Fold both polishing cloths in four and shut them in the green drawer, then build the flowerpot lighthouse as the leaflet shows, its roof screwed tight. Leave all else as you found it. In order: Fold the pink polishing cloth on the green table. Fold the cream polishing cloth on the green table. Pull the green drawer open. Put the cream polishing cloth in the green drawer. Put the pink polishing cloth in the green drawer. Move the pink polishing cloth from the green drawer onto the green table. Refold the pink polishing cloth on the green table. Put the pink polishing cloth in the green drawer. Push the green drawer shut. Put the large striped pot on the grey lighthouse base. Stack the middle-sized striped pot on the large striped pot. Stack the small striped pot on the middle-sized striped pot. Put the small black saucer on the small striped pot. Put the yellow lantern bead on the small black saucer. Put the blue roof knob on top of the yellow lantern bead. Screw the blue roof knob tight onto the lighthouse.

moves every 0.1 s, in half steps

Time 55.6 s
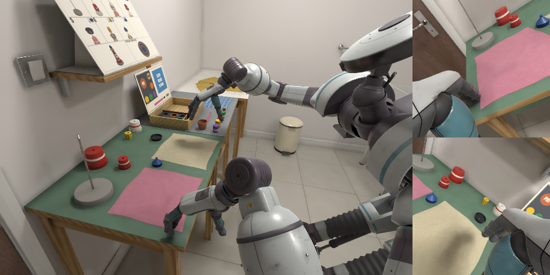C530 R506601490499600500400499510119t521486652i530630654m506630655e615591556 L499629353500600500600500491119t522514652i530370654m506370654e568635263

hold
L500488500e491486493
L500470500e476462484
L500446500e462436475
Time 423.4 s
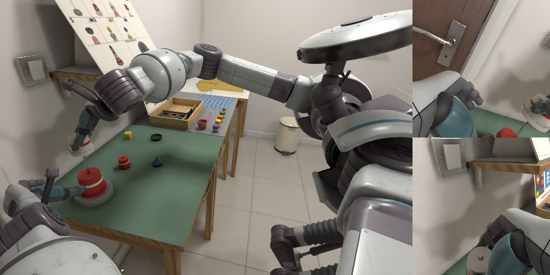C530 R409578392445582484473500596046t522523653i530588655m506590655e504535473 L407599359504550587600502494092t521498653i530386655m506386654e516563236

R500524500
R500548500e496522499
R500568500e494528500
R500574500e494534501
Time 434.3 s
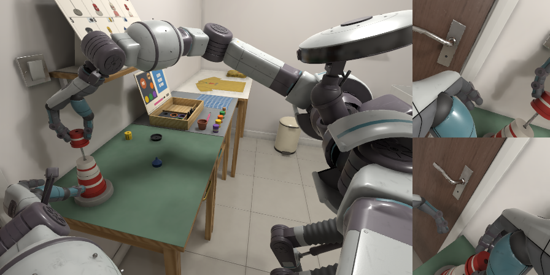C530 R409574390500600500401500489031t521530653i531581655m505582655e512519481 L406599359504550587600502494092t521498653i530386655m506386654e516563236

R500510500
R500510500
R500510500
R500510500
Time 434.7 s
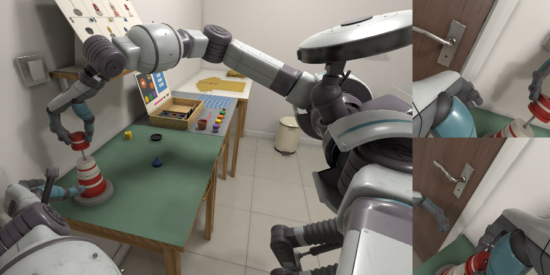C530 R409576390500600500401500489031t521530653i531581655m505582655e512520481 L407599359504550587600502494092t521498653i530386655m506386654e516563236

R500508500
hold
hold
R500502500
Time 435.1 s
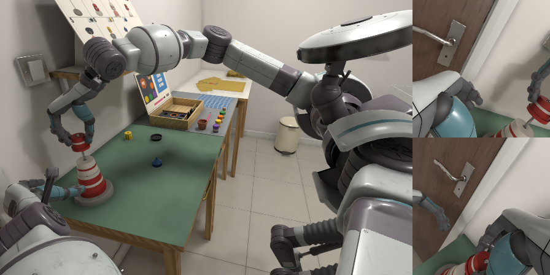C530 R409577390500600500401500489031t521530653i531581655m505582655e512521481 L406599359504550587600502494092t521498653i530386655m506386654e516563236

R500520500
R500540500
R500546500e494514500
R500540500
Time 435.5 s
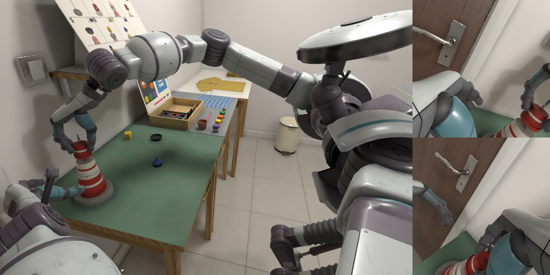C530 R409585391500600500401500489031t521530653i531581655m505582655e511523482 L406599359504550586600502494092t521498653i530386655m506386654e516563236

R502526500
R502518500
hold
R500502500t500514497i499491497m501494498
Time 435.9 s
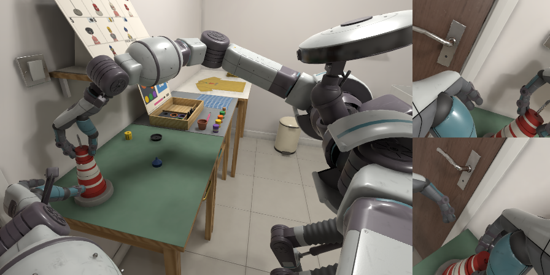C530 R409588390500600500401500489031t521530653i531581655m505582655e510525482 L407599359504550586600502494092t521498653i530386655m506386654e516563236

Rt500505499i500497499m500498499
Rt500499500i500501500m500501500
hold
Ri500501500m500501500
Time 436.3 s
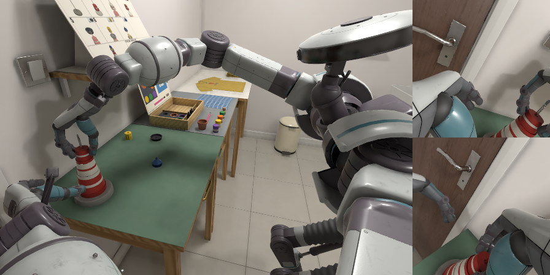C530 R409588390500600500401500489035t521528654i531583655m505584655e510525482 L407599359504550587600502494092t521498653i530386655m506386654e516563236

Rt500499500i500501500m500501500
Rt500497500i500503500m500503500
Rt500494500i500509500m500508500
Rt500494500m500508500
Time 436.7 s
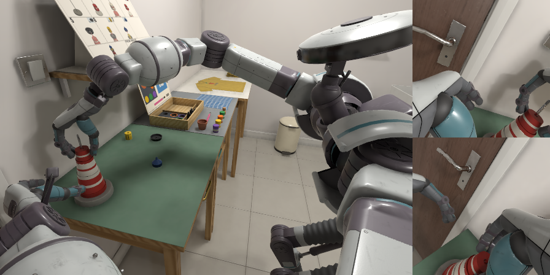C530 R409588390500600500401500489044t521524654i531588655m505589655e510525482 L407599359504550587600502494092t521498653i530386655m506386654e516563236

Rt500497500i499506500
hold
Rt500501500
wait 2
R500472500
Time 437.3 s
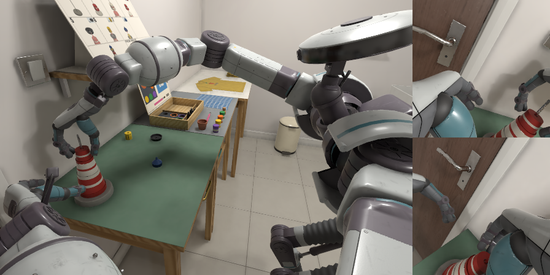C530 R409588390500600500401500489049t521523653i530592655m505593655e510525482 L407599359504550587600502494092t521498653i530386655m506386654e516563236

R498442500e506472492
R498418500e510462491
R504412501t500499500i500501500e513460493
R521414509500502500500t500496500i500505500m501504500
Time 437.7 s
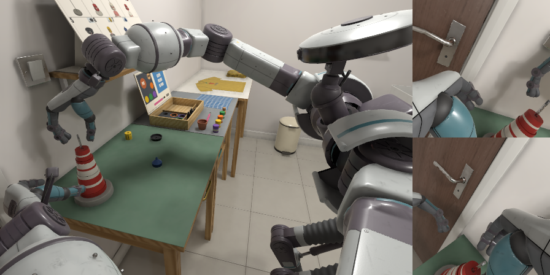C530 R409572390500600500401500489049t521523654i530592655m505593655e512518481 L407599359504550587600502494092t521498653i530386655m506386654e516563236

R542430520t500492500i500508500m501508500
R569464534500504500500t500490500i500510500m500510500
R586504546t500492500i500508500m500508500e549482570
R587538552500504498500e548498576
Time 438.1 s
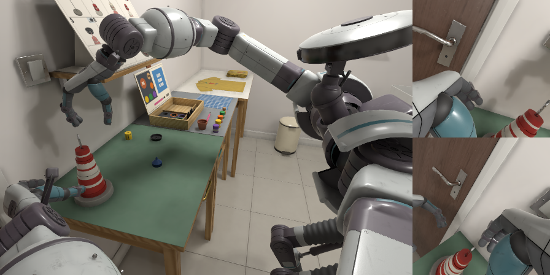C530 R422564397499600500400499492068t521514654i530602655m506603655e521512491 L407599359504550587600502494092t521498653i530386655m506386654e516563236

R579560552500504498500e543510572
R568574555500504498500e541520570
R557578562501504498500
R545576573501504498500
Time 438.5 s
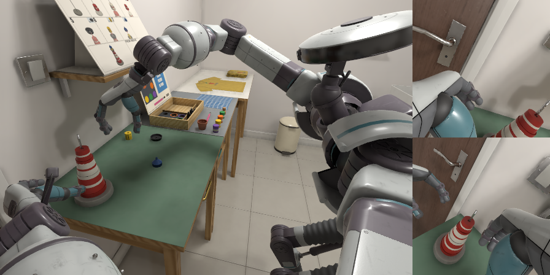C530 R437578409499600500400499495071t521512654i530604655m506604655e530516507 L406599359504550587600502494092t521498653i530386655m506386654e516563236

R533572582500504498500e541538566
R521566592500504498500e545538565
R512556596500504498500e546538560
R507552599500504498500e547534554
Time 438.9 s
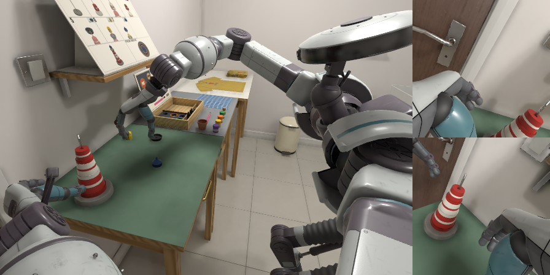C530 R442592428500600500400500498071t521512654i530604655m506604655e540525521 L407599359504550587600502494092t521498653i530386655m506386654e516563236

R501548601500506500500
R501546603
R503546602500504500500e554534548
R506548604500506500500e554530544
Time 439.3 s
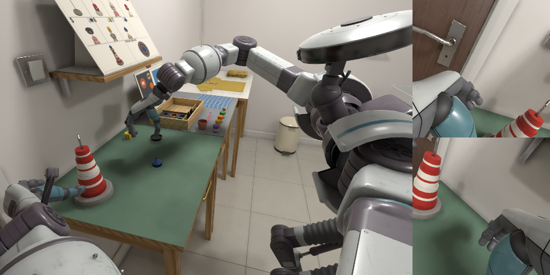C530 R443603451500600500400500501071t521512654i530604655m506604655e551533532 L406599359504550586600502494092t521498653i530386655m506386654e516563236

R507546601e553530540
R509548601502504500500
R507548601502506500500
R505550602500506500500e549534531
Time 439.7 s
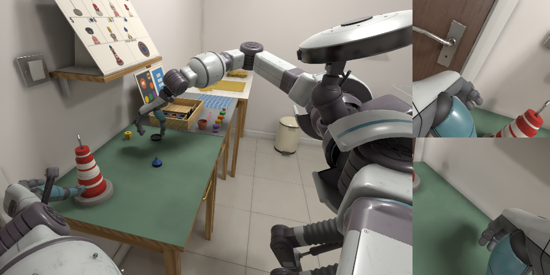C530 R444613473500600500400500505071t521512654i530604655m506604655e562540541 L407599359504550587600502494092t521498653i530386655m506386654e516563236

R504548596500504500500e546524526
R501538578500504500500
R501526553
R499512527
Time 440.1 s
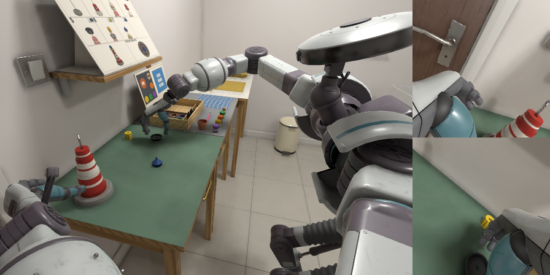C530 R444621490500600500400500508071t521512654i530604655m506604655e570545545 L407599359504550586600502494092t521498653i530386655m506386654e516563236

hold
hold
hold
R498514499t500502500i500499500m500498500
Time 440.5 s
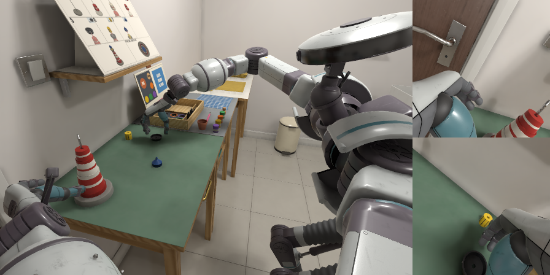C530 R444622491500600500400500508071t521512654i530604655m506604655e570545545 L406599359504550587600502494092t521498653i530386655m506386654e516563236

R493528498t501504500i500500499m500499500
R495534497t501507499i500498499m500498499
R497528497t500501500i500498500m500498500
R500516498t500502500i500497501m500498500
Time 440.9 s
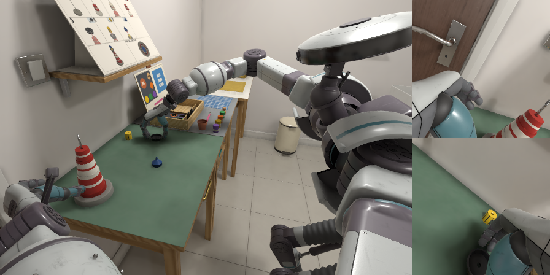C530 R443628490500600500400500508064t522517653i530602654m506602654e568548545 L406599359504550586600502494092t521498653i530386655m506386654e516563236

Rt500497500i500499500m500499500
hold
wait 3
R500502500
hold
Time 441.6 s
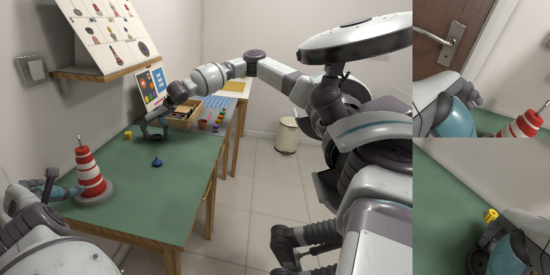C530 R443628490500600500400500508066t521515653i530601654m506601654e568548545 L407599359504550587600502494092t521498653i530386655m506386654e516563236

hold
hold
R500502500
hold
Rm500501500
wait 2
R500502500
hold
Ri500500501m500501501
hold
Rt500504500i500496500m500497500
Rt500505500i500495500m500495500
R500504500t500505500
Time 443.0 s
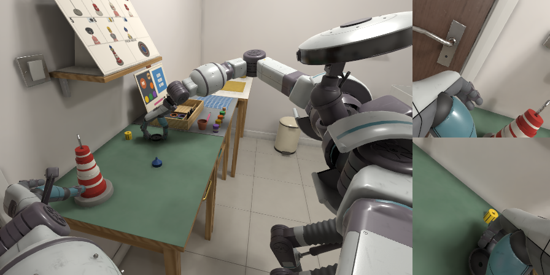C530 R443628490499600500400499508060t522518653i530599655m506598654e568548545 L407599359504550587600502494092t521498653i530386655m506386654e516563236

Rt500504500i500495500m500495500
Rt500504500i500495500m500495500
Ri500495500m500495500
Rt500499500i500495500m500500499
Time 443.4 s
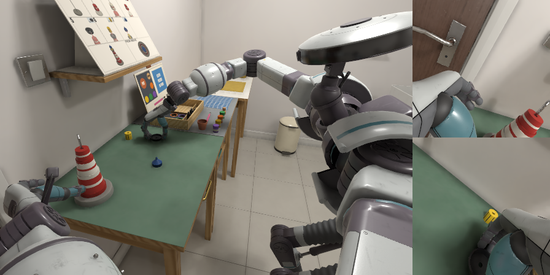C530 R443628490499600500400499508054t522520653i530596655m506594655e568548545 L407599359504550587600502494092t521498653i530386655m506386654e516563236

Ri500495500m500501500
Ri500495500
Ri500494500
Ri500494500
Rt500506499i500496499m500498499
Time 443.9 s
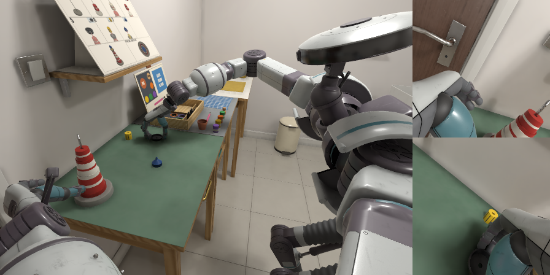C530 R443628490499600500400499508055t522518653i530592655m506596655e568548545 L407599359504550587600502494092t521498653i530386655m506386654e516563236

Rt501517498i500490498m500494499
Rt502527495i500484496m500491498
Rt502527495i500482496
Rt502527495i500481496m500490498
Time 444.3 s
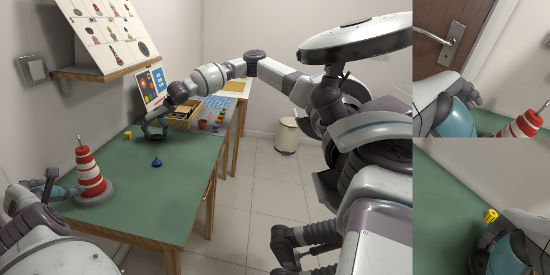C530 R443628490499600500400499508050t522522653i530592654m506594654e568548545 L407599359504550587600502494092t521498653i530386655m506386654e516564236

hold
hold
Ri499481496
R499490496
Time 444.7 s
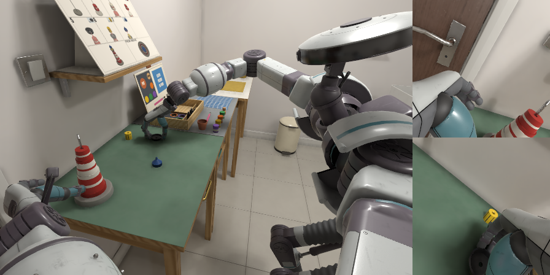C530 R443628490499600500400499508049t522523653i530591654m505593654e568548545 L407599359504550587600502494092t521498653i530386655m506386654e516563236

R499470490
R499446473500498500500
R500430452500496500500e487468489
R499424432501496498500e475456482
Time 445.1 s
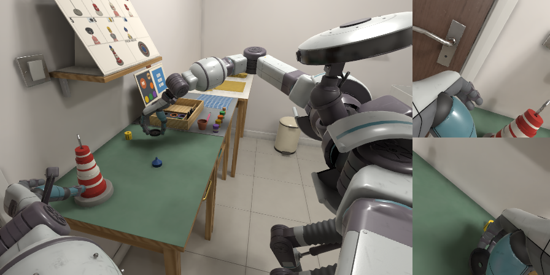C530 R443616483500600500400500506049t522522653i530591654m505593654e567545544 L407599359504550586600502494092t521498653i530386655m506386654e516564236

R496428420501496498500e467458477
R497436414500496500500e463466474
R498444412500496500500e462464472
R500442409500496500500e459462469
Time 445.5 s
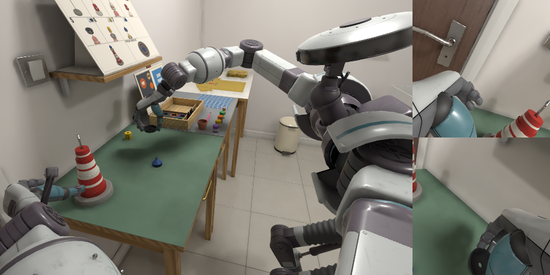C530 R443603464500600500400500503049t522522653i530591654m505593654e559536538 L406599359504550587600502494092t521498653i530386655m506386654e516564236

R504448408500496498500e459464467
R505448408500496498500e461466467
R507448407500496500500e462464464
R512450408500496500500e463462462
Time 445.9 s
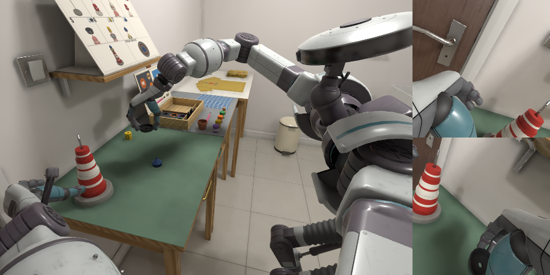C530 R445592444500600500400500500049t522522653i530591654m505593654e551528531 L406599359504550586600502494092t521498653i530386655m506386654e516564236

R514448408500494500500e463460458
R512448408t501527494e462460454
R507448407500496500500e461460450
R497448408500496500500e452480450
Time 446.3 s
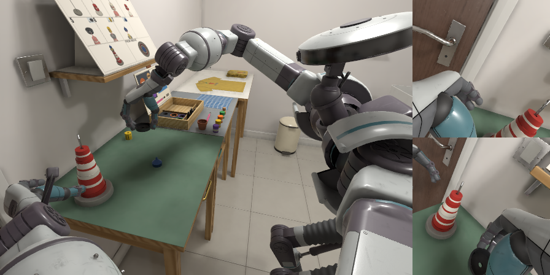C530 R447581424500600501400500497049t522522653i530591654m505593654e542520521 L407599359504550586600502494092t521498653i530386655m506386654e516564236

R486444413500496498500e445494448
R471444419500496498500
R454444425498496500500
R440446433498496500500
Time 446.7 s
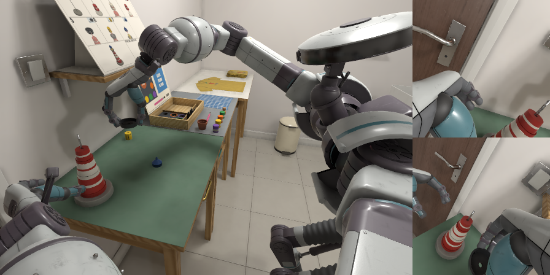C530 R440568407501600500400501494049t522522653i530591654m505593654e531517508 L406599359504550586600502494092t521498653i530386655m506386654e516564236

R428450442500496500500e453480427
R417458449500496502500e454484425
R410466453500496502500e454494425
R409488459500496502500e453508427
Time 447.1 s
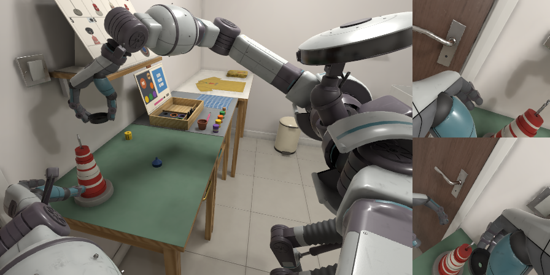C530 R422560396502600500400502491049t522522653i530591654m505593654e520514492 L407599359504550586600502494092t521498653i530386655m506386654e516564236

R410510461499496502500e454520433
R429530471
R457538484
R483532496
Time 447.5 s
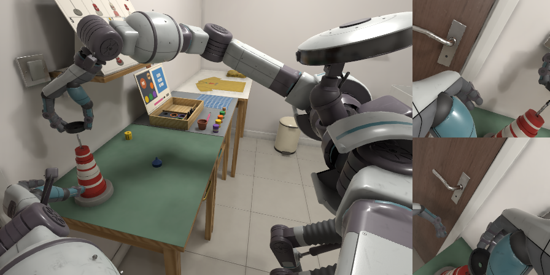C530 R409566390502600500401502490049t522522653i530591654m505593654e512519480 L406599359504550587600502494092t521498653i530386655m506386654e516564236

R496516501
R500504502
hold
hold
hold
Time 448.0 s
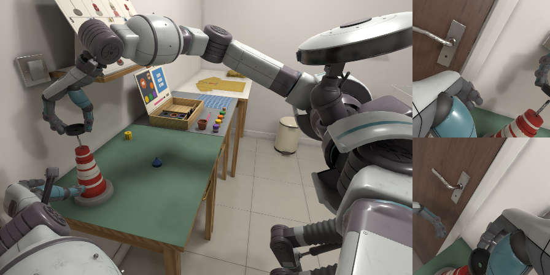C530 R409567390501600500401501490049t522522653i530591654m505593654e512520480 L406599359504550587600502494092t521498653i530386655m506386654e516564236

hold
hold
Rt501527494m502490497
hold
hold
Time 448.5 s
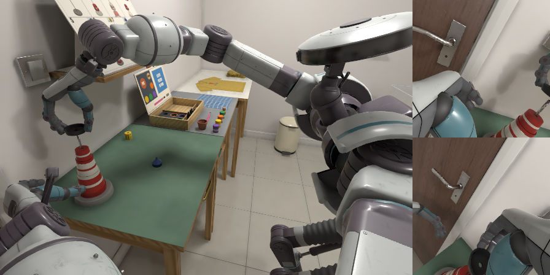C530 R409567390501600500401501490049t521522653i530591654m506593654e512520480 L406599359504550587600502494092t521498653i530386655m506386654e516564236

R499502502
R500506502
R500510502
R500512502
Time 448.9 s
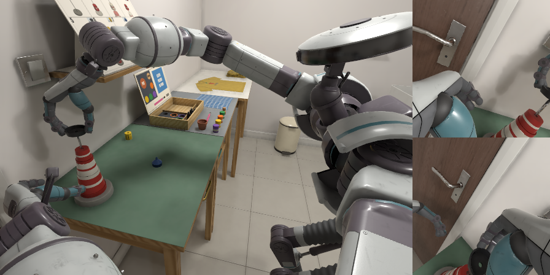C530 R409569391501600500401501490049t521522653i530591654m506593654e511521481 L407599359504550587600502494092t521498653i530386655m506386654e516564236

R500510502
R500510500
R500510500
R500510500
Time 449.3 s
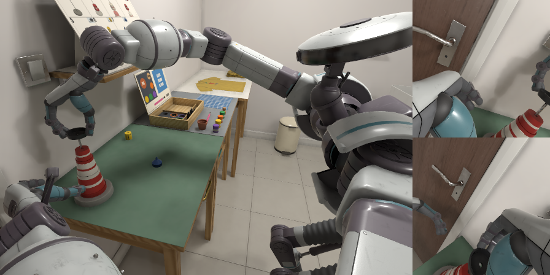C530 R409571391501600500401501490049t521522653i530591654m506593654e511522481 L407599359504550587600502494092t521498653i530386655m506386654e516564236

R500508500
hold
hold
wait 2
R500520500e498504500
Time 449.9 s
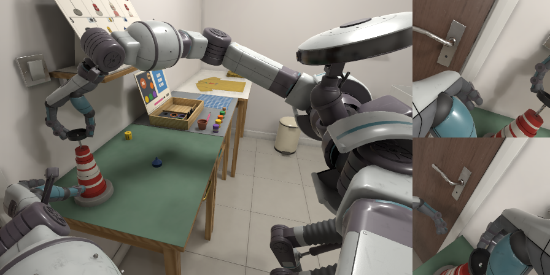C530 R409572391501600500401501490049t521522653i530591654m506593654e511523481 L407599359504550587600502494092t521498653i530386655m506386654e516564236

R500538500e497512503
R500542500e497514505
R500534500t503527494
R500522500
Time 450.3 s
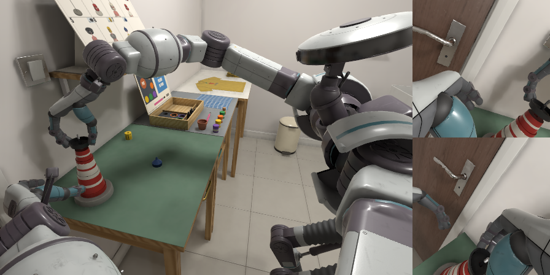C530 R409579391501600500401501490049t521522653i530591654m506593654e511525482 L406599359504550587600502494092t521498653i530386655m506386654e516563236

R502516500
hold
R500502500t501520496i499486497m500493498
Rt500507499i500495499m500498499
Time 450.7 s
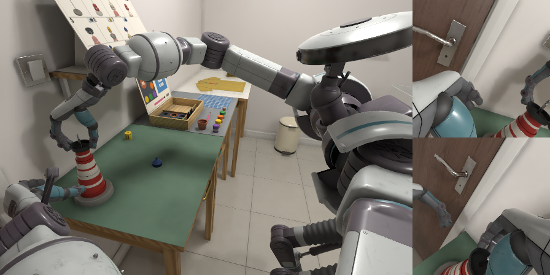C530 R409581391501600500401501490049t522522653i530591654m506593654e510526483 L407599359504550587600502494092t521498653i530386655m506386654e516563236

Rt500499500i500501500m500501500
hold
Ri500501500m500501500
Rt500500499i500501500m500501500
